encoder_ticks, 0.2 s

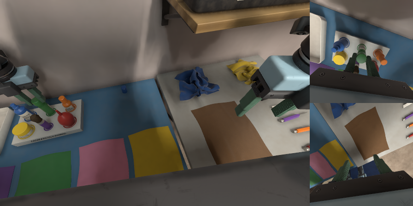R joints 132 64 -73 142 114 -102 89, 314 -250 232, 2 0 -100, -15 -99 0, 70. L joints 125 59 -100 97 -88 85 -130, 526 364 92, -1 1 -100, 21 -98 -1, 29. Torso joints 368. Base. Head -8 56. Camera 198 -10 477, 55 -8 -83, -14 -99 0
3545,2779,1216,3658,3347,884,3062,70,3470,2722,911,3149,1045,3014,564,29,368,0,0,2048,1957,2684

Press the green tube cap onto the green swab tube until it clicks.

3544,2779,1216,3658,3347,884,3062,70,3467,2722,910,3148,1043,3012,563,1,368,0,0,2048,1956,2684
